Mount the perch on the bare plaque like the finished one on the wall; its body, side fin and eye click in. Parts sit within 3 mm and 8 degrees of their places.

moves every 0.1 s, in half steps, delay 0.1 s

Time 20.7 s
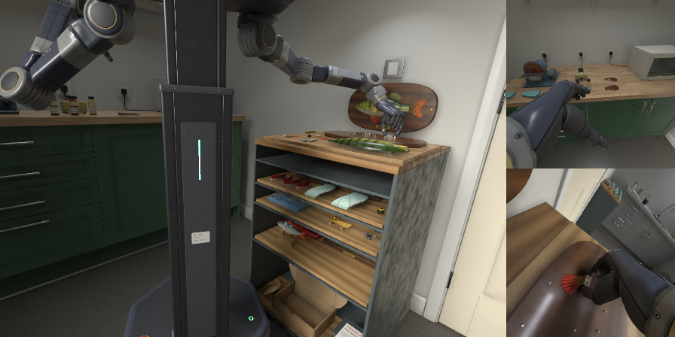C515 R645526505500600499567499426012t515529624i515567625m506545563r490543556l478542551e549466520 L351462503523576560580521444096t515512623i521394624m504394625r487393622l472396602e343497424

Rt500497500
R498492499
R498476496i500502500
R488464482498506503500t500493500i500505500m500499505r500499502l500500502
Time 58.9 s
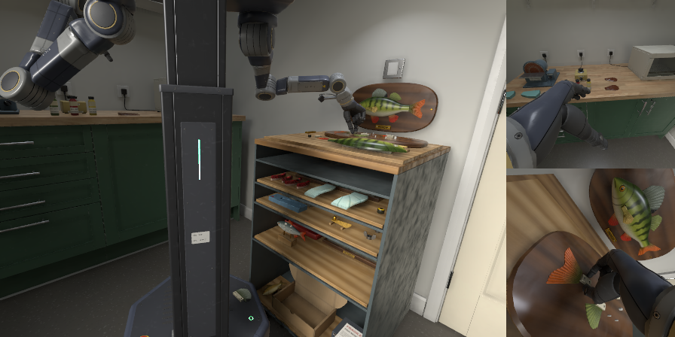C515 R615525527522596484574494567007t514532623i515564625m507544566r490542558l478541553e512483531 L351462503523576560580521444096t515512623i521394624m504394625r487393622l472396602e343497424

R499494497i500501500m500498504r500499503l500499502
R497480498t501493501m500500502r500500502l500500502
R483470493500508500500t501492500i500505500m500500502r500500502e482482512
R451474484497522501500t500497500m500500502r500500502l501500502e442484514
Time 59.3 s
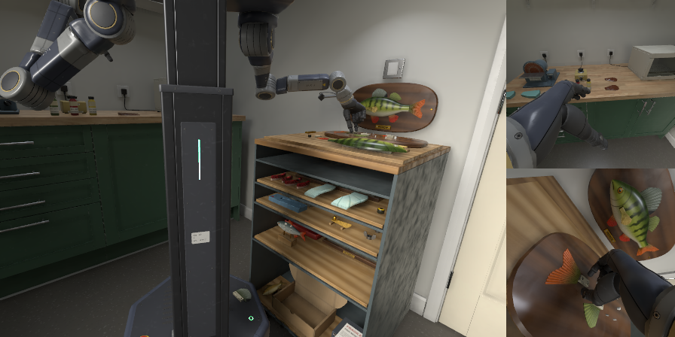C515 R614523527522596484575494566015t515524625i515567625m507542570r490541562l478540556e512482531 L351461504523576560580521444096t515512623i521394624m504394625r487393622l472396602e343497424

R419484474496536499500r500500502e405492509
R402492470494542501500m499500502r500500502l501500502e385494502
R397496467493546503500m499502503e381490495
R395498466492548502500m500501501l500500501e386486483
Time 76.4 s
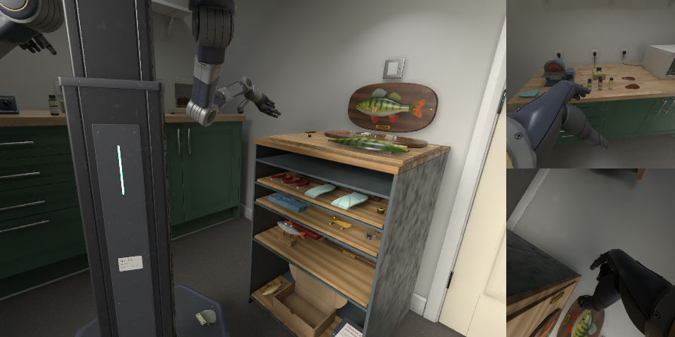C515 R528515565590543499491521597042t515508624i515586626m507543574r490540566l478539560e452510477 L320462476523576560580521444096t515512623i521394624m504394625r487393622l472396602e311497396

R420556468511482505500e501542405
R424558463510480507500e514538401
R425558457509480508500
R430558450508480510500
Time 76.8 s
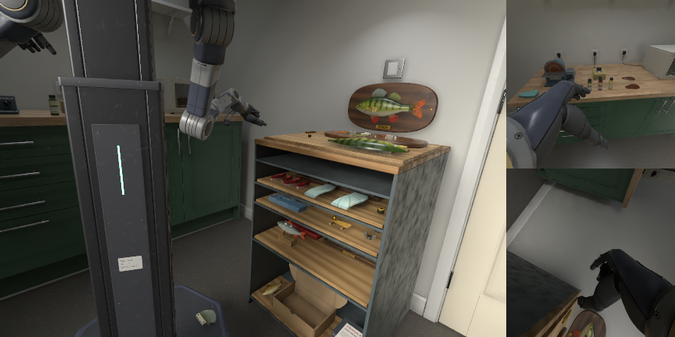C515 R509527560588545517476512596042t515508624i515586626m507543574r490540566l478539560e453520455 L320462475523576560580521444096t515512623i521394624m504394625r487393622l472396602e312497396

R434558448508480513500
R437558443507480514500
R439558440504480515500
R443558438502480516500
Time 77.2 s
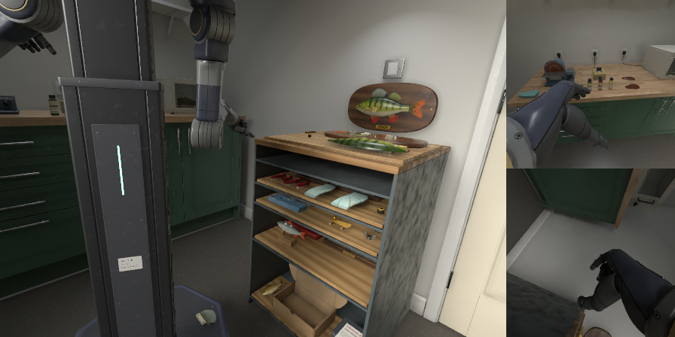C515 R493540549580551533460503592042t515508624i515586626m507543574r490540566l478539560e468524433 L320462475523576560580521444096t515512623i521394624m504394625r487393622l472396602e312497396

R447558435500480517500
R450558430499482519500
R451558429498482521500
R455556427495482521500
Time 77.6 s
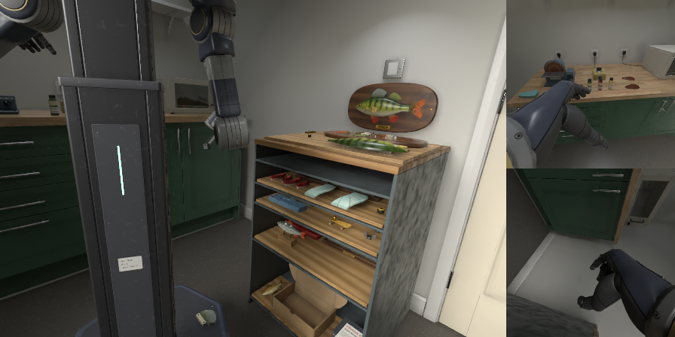C515 R481553535567559545447496584042t515508624i515586626m507543574r490540566l478539560e487520417 L320462475523576560580521444096t515512623i521394624m504394625r487393622l472396602e312497396

R459556424494482520500
R463554422491484520500
R465554419491484520500
R469552417488486521500
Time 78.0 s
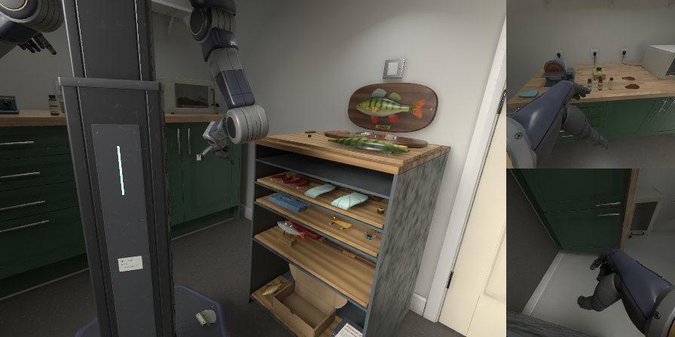C515 R470566519550571550437491577042t515508624i515586626m507543574r490540566l478539560e497513407 L320462475523576560580521444096t515512623i521394624m504394625r487393622l472396602e312497396

R472552416487486520500
R476550417485488519500
R480550415484488520500
R483550414482488519500
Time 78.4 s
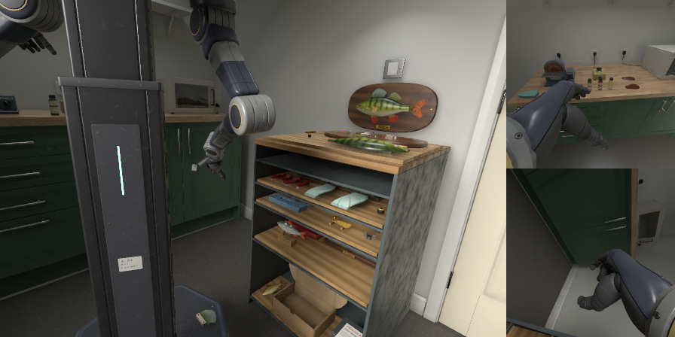C515 R463577500534581547430488571042t515508624i515586626m507543574r490540566l478539560e499506397 L320462475523576560580521444096t515512623i521394624m504394625r487393622l472396602e311497396

R486548413481490518500
R488546410479492520500
R493546411478494519500
R495546410476496518500
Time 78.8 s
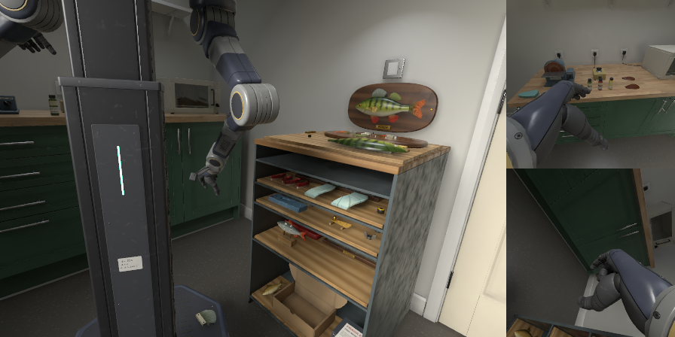C515 R459588481518591537427487567042t515508624i515586626m507543574r490540566l478539560e500500390 L320462475523576560580521444096t515512623i521394624m504394625r487393622l472396602e311497396

R498544410475496519500
R502542407475498519500
R505540407473500518500
R506540408473502518500e516488501
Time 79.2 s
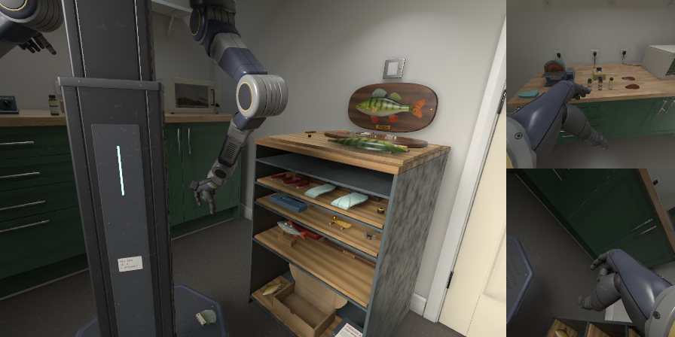C515 R458598460504598519427490567042t515508624i515586626m507543574r490540566l478539560e504495388 L320462475523576560580521444096t515512623i521394624m504394625r487393622l472396602e311497396

R511538409472502517500e513492502
R513536412472504517500e516494506
R514534418473506515500
R515528428477508513500
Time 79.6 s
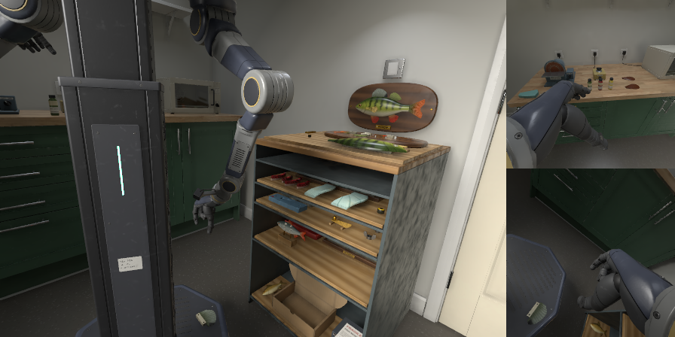C515 R459607439491600499429494571042t515508624i515586626m507543574r490540566l478539560e508493389 L320462475523576560580521444096t515512623i521394624m504394625r487393622l472396602e311497396

R513520441481506511500
R511514459486504510500
R508510474491504506500
R503506488
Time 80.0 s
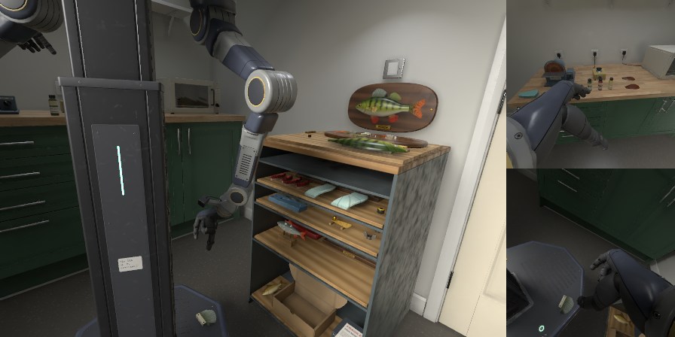C515 R462612425482597485433499574042t515508624i515586626m507543574r490540566l478539560e509493390 L320461475523576560580521444096t515512623i521394624m504394625r487393622l472396602e311497396

hold
hold
hold
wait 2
R499500502
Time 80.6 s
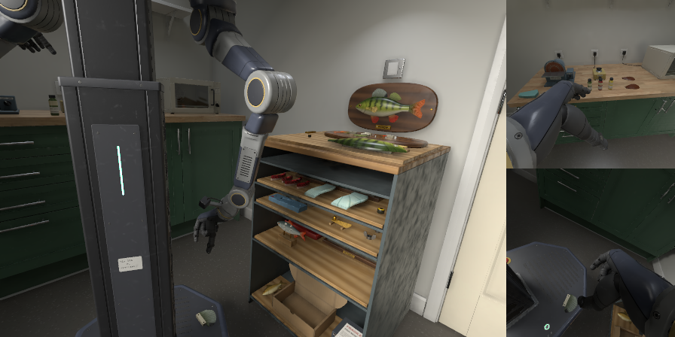C515 R462612424481597483434500575042t515508624i515586626m507543574r490540566l478539560e509494390 L320462475523576560580521444096t515512623i521394624m504394625r487393622l472396602e311497396

hold
hold
hold
R502504501 L501502498
R502512501e501510503 L501510498e500510500
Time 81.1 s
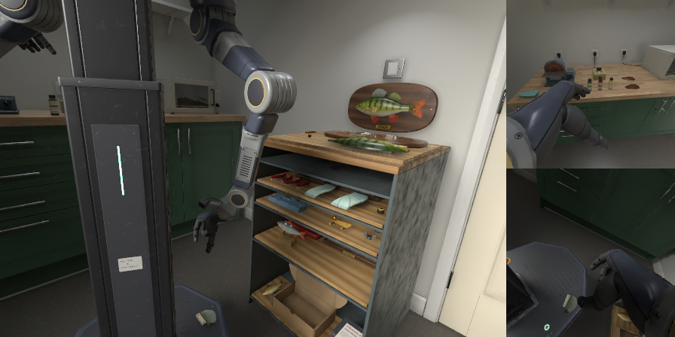C515 R462612424481597483434500575042t515508624i515586626m507543574r490540566l478539560e509494390 L320462475523576560580521444096t515512623i521394624m504394625r487393622l472396602e311497396

R500520500e502522501 L502520501e500520500
R500530500e502532501 L502530501e497530501
R501540498e500540500 L500540500e502540501
R500550500e496548502 L501548498e508552498
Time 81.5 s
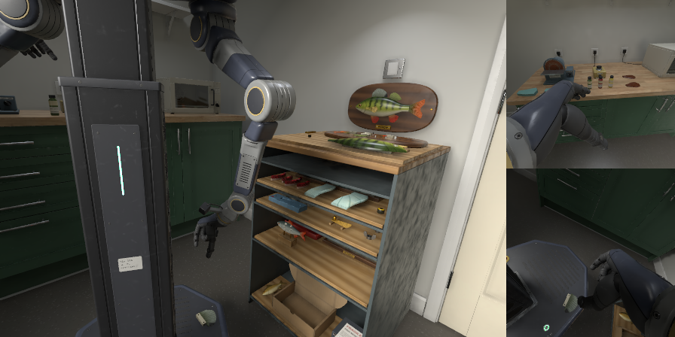C515 R462618424481597483434500575042t515508624i515586626m507543574r490540566l478539560e509498391 L320467475523576560580521444096t515512623i521394624m504394625r487393622l472396602e312501396

R500550500e493548503 L501550498e511552498
R500544500e497544501 L501544498e506546499
R501540498e500540500 L502538501e500540500
R501536498e502538501 L502536501e497536501
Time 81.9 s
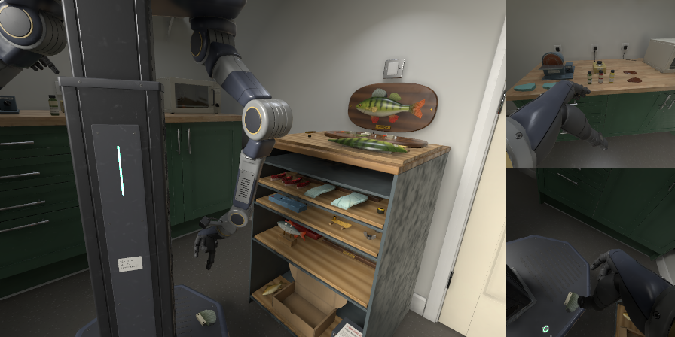C515 R462629424481597483434500575042t515508624i515586626m507543574r490540566l478539560e508509391 L320478475523576560580521444096t515512623i521394624m504394625r487393622l472396602e314512395

R501538498e500538500 L500538500e498538499
R502538501e501540498 L501536498e497538501
R502540501e500540500 L501538498e497538501
R500542500e500542500 L503540499e500542500
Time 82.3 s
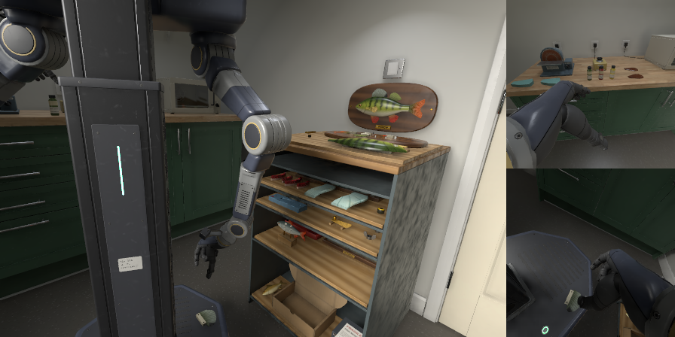C515 R462637424481597484434500575042t515508624i515586626m507543574r490540566l478539560e508517391 L320486475523576560580521444096t515512623i521394624m504394625r487393622l472396602e313521395

R500542500e500542500 L502542501e503542499
R500538500e501538498 L500538500e497538501
R500540500e500540500 L500540500e498540499
R501540498e500540500 L501540498e500540500
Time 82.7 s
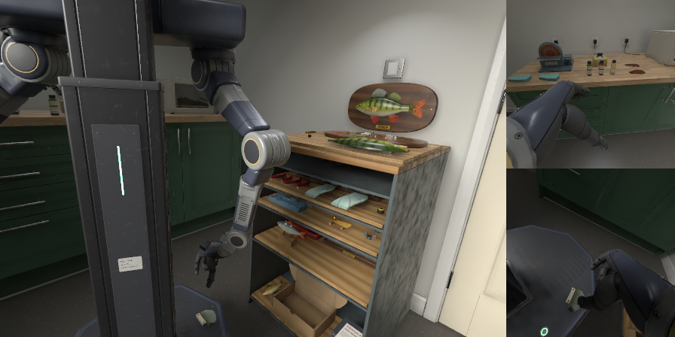C515 R462646424481597483434500575042t515508624i515586626m507543574r490540566l478539560e508526391 L320495475523576560580521444096t515512623i521394624m504394625r487393622l472396602e313530395

R501540498e500540500 L501540498e500540500
R500538500e502540501 L503538499e497538501
R500540500e500540500 L502540501e499540502
R501540498e500540500 L500540500e499540502
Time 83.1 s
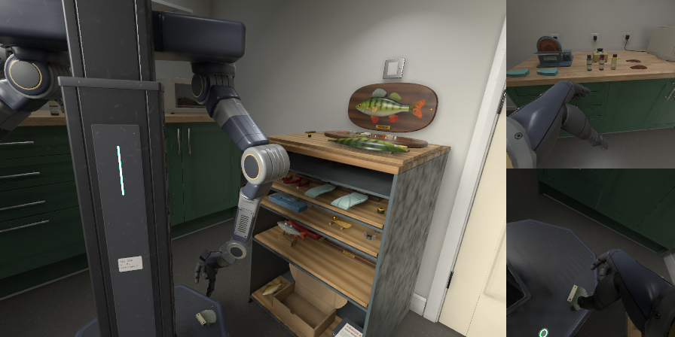C515 R462655424481597483434500575042t515508624i515586626m507543574r490540566l478539560e508535391 L320504475523576560580521444096t515512623i521394624m504394625r487393622l472396602e313539395

R500536500e504538498 L500534500e494534501
R500526500e507528497 L501524498e486522503
R502514501e504516498 L501512498e489512502
Re501504498
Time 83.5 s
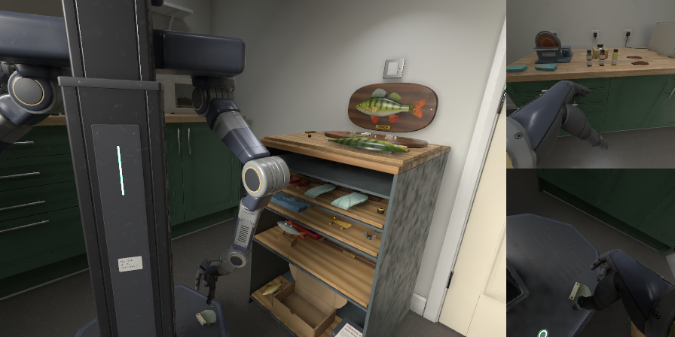C515 R462662424481597483434500575042t515508624i515586626m507543574r490540566l478539560e509543391 L320511475523576560580521444096t515512623i521394624m504394625r487393622l472396602e312546396

hold
L502502501
hold
hold
hold
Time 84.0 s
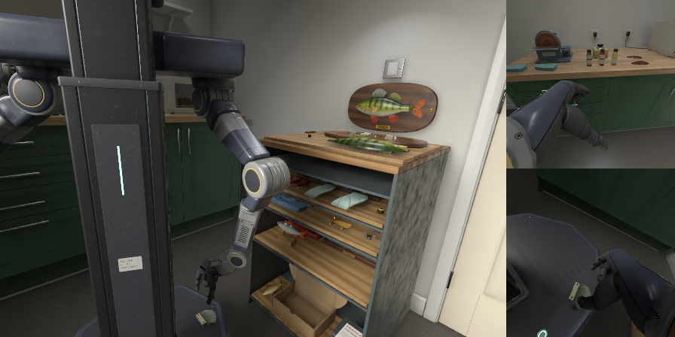C515 R462662424481597483434500575042t515508624i515586626m507543574r490540566l478539560e509543391 L320511475523576560580521444096t515512623i521394624m504394625r487393622l472396602e311547396

Rt500496501i500505501
Rt500489501i500512500
Rt500483499i500517498
Rt500484498i500514497
Rt500490498
hold
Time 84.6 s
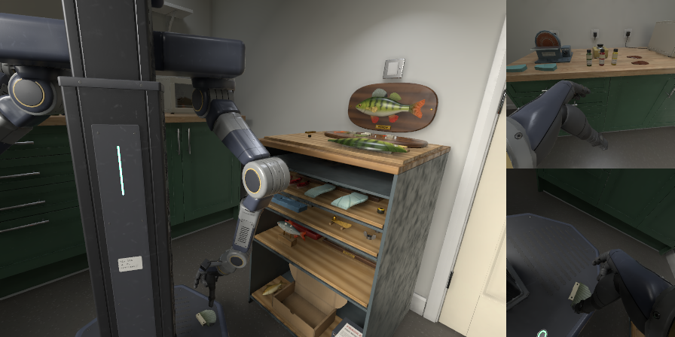C515 R462662424481597483434500575065t515492624i515602624m507543574r490540566l478539560e509544391 L320511475523576560580521444096t515512623i521394624m504394625r487393622l472396602e311547396

hold
hold
hold
R501502498500494500500t500505501i500488502
R498504499501486498500t500512501i500481497
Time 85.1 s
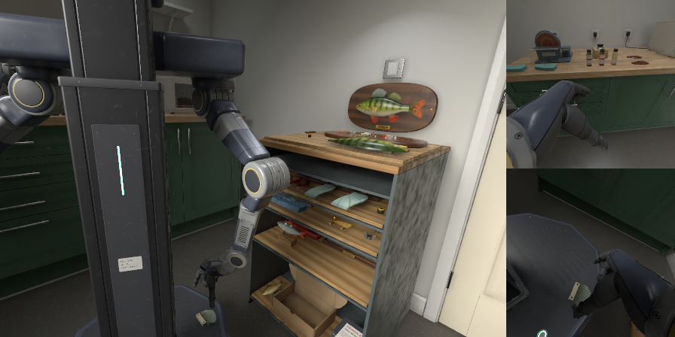C515 R462662424481597483433500575071t515488623i515605623m507543574r490540566l478539560e509544391 L320511475523576560580521444096t515512623i521394624m504394625r487393622l472396602e311547396

R498508499501478498500t500513501i500483496
R500510500504470498500t500512498i500486486
R500510500505466496500t500511493i501489486
R498510499505464496500t501513485i502490489
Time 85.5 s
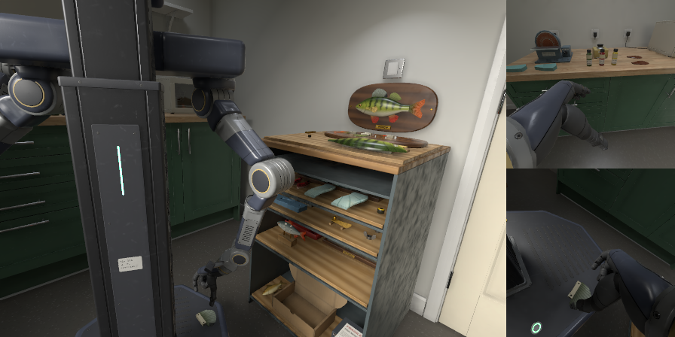C515 R462664424486597482421500561044t515503623i515582616m507543574r490540566l478539560e513545396 L320511475523576560580521444096t515512623i521394624m504394625r487393622l472396602e311547396

R498512499505464496500t501511484i502490495
R500512500506464499500t501511489i501491499
R498512499506464499500t501511495i501495500
R498512499507464497500t501510499i501496500
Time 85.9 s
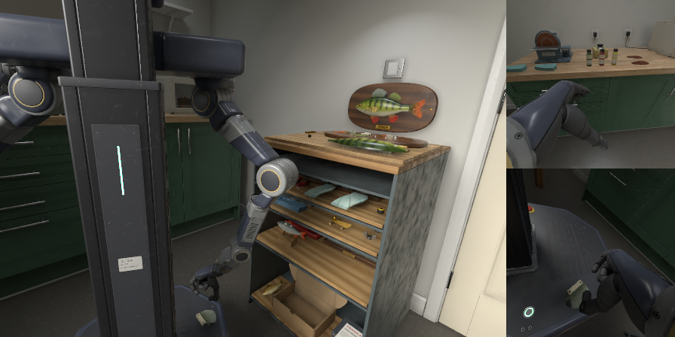C515 R462667424493598483407499537023t516518607i517570608m507543574r490540566l478539560e518548407 L320511475523576560580521444096t515512623i521394624m504394625r487393622l472396602e311547396

R499510497507462497500t500503499i500498500
R499510497506462499500
R498512499504464501500t500500499
R501512498506464499500t500503500e499512540
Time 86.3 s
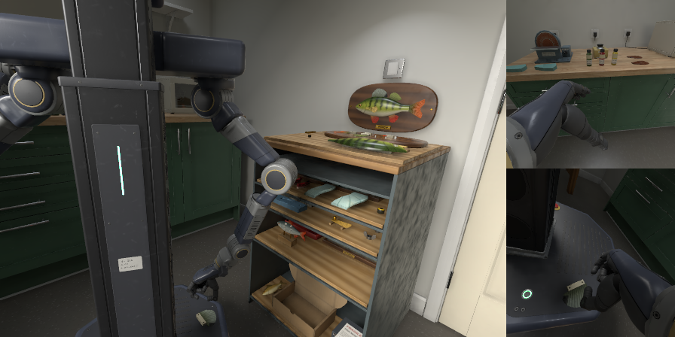C515 R462669424498599486400499509017t517523606i517567608m507543574r490540566l478539560e521550418 L320511475523576560580521444096t515512623i521394624m504394625r487393622l472396602e311547396

R501512498507464500500t500505499i501494498m500500499r500500499l501500499e498512539
R499512497506464502500t500502500i500500499m499500500r500501500l501500500e497512544
R499512497506464502500i500501500r500501500
R499510497506464502500r500500501
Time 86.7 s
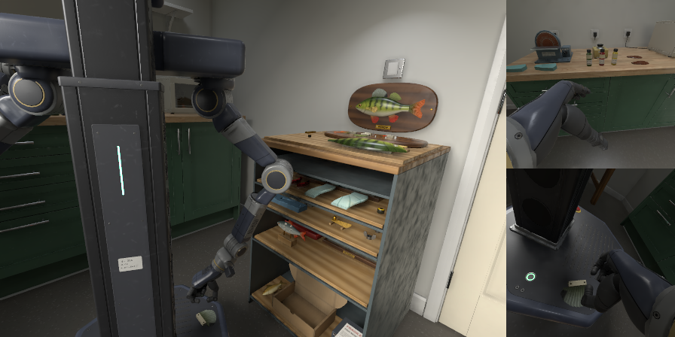C515 R462672423501600491402499481012t517527606i518565607m506543574r490540566l479539559e521553427 L320511475523576560580521444096t515512623i521394624m504394625r487393622l472396602e312547396

R501510498506464502500
R501512498506464502500
R501512498506464502500
R499512497505464503500
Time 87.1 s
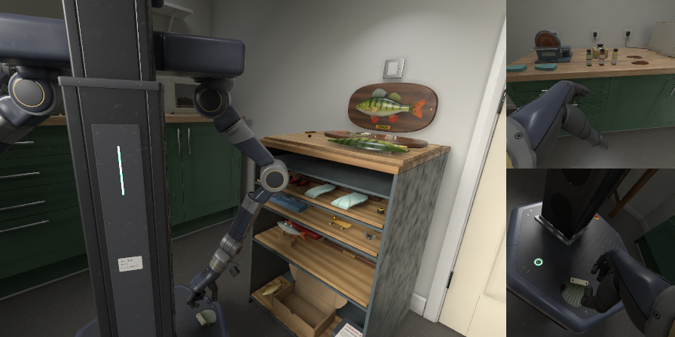C515 R462674423501600496411500455013t517527606i517567608m506543574r490540566l479539560e519555437 L320511475523576560580521444096t515512623i521394624m504394625r487393622l472396602e311547396

R499518497505468503500
R501522498503474502500
R500522500502484501500
R500520500
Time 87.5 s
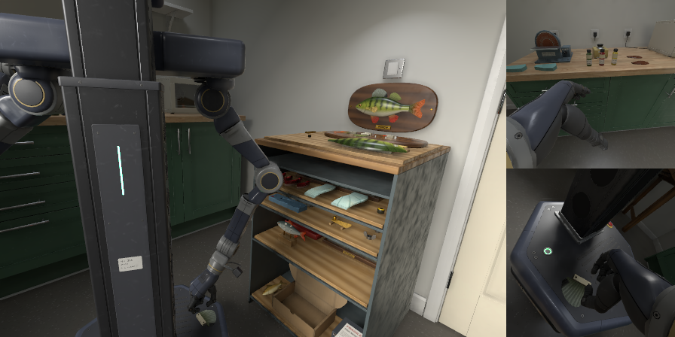C515 R462678423500600499423499436013t517527606i517567608m506543574r490540567l479539560e514559443 L320511475523576560580521444096t515512623i521394624m504394625r487393622l472396602e311547396

R500514500500498500500
R501506498
R501502498
hold
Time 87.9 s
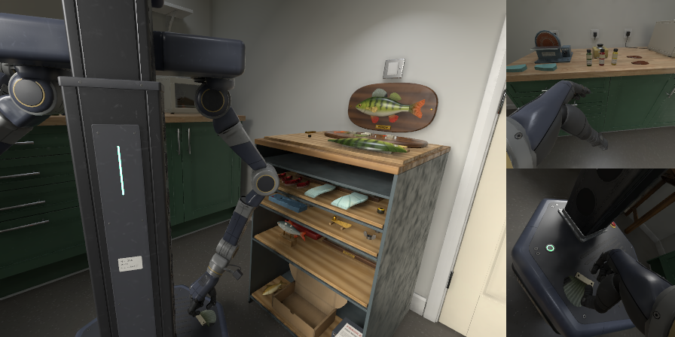C515 R462681423500600499424499435013t517527606i517567608m506543574r490540567l479539560e512561442 L320511475523576560580521444096t515512623i521394624m504394625r487393622l472396602e311547396

hold
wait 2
R495514497
R490526493503498499500
R492530494
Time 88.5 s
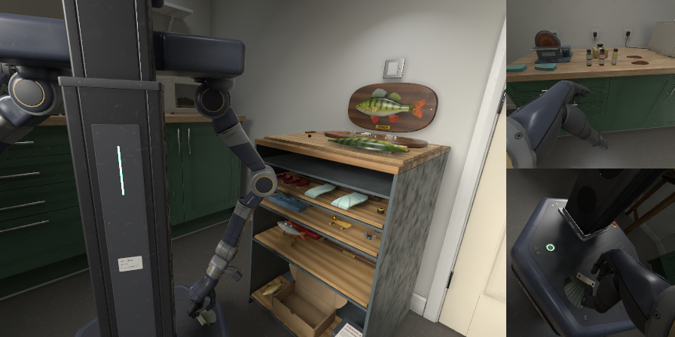C515 R461683422500600499424500435013t517527606i517567608m506543574r490540567l479539560e510562441 L320511475523576560580521444096t515512623i521394624m504394625r487393622l472396602e311547396

R498528496
R498520499
R498512499
R500506500
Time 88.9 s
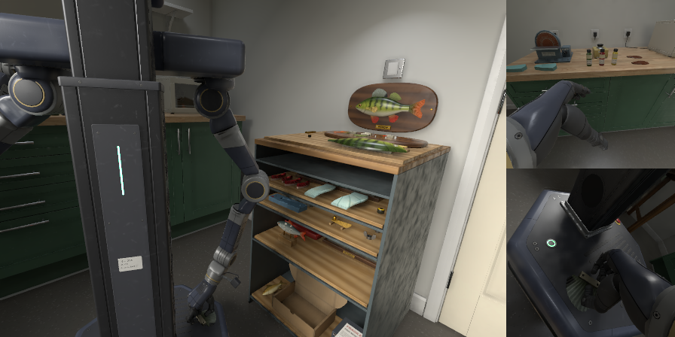C515 R460688422500600500425500434013t517527606i517567608m506543574r490540567l479539560e504565439 L320511475523576560580521444096t515512623i521394624m504394625r487393622l472396602e311547396

hold
R500500500
Rt500504500i500496500
Rt501505500i501495500
hold
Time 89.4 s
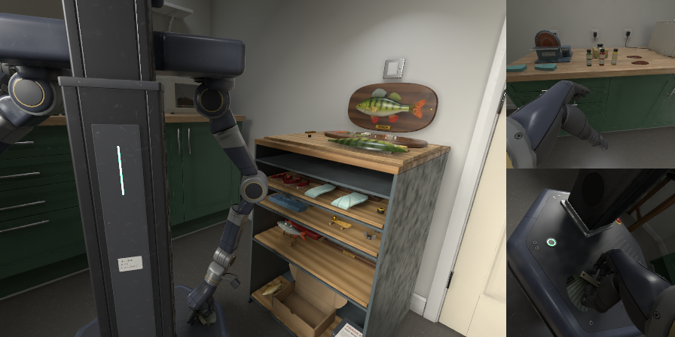C515 R460689422500600500425500434011t517528606i517566608m506543574r490540567l479539560e503566438 L320511475523576560580521444096t515512623i521394624m504394625r487393622l472396602e311547396

Ri500495500
Ri500495500
Rt500501500i500495500
Rt500502500i501495500
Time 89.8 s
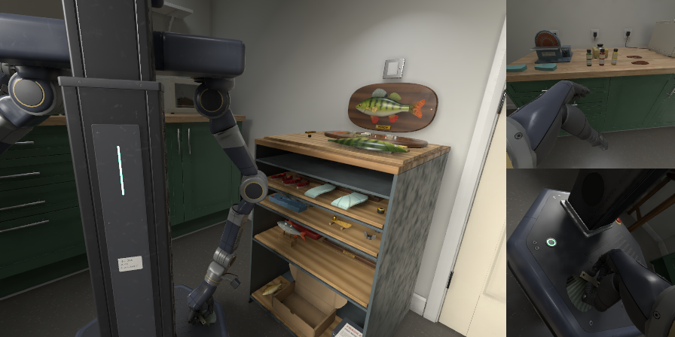C515 R460689422500600500425500434005t518532606i518560608m506543574r490540567l479539560e503566438 L320511475523576560580521444096t515512623i521394624m504394625r487393622l472396602e311547396

Rt500504500i501495500
Rt500501500i500499499
Rt500501499i500498498r500500499
Rt500503498i500496497m501500498r500500497l500500498
Rm501500497
Rt500504498i501495498r500500497l500500497
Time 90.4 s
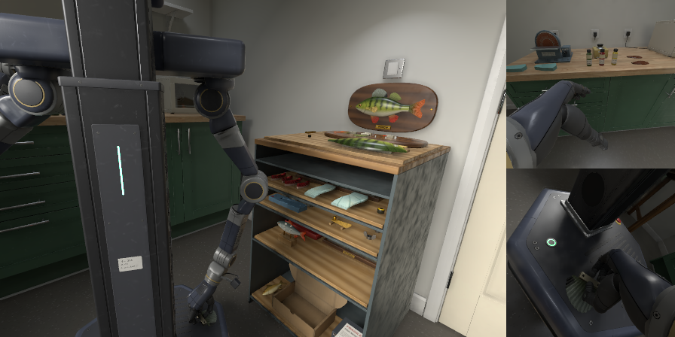C515 R460689422500600500425500434002t518533606i518558608m506543573r490540565l479539559e503566438 L320511475523576560580521444096t515512623i521394624m504394625r487393622l472396602e312547396

Ri501494497m500500497r500500497
Rt500505498m500500497r500500497l501501498
Rt500506497i501493496m500500497r500500497l501501498
R500496500m500500497r500500497l501501498
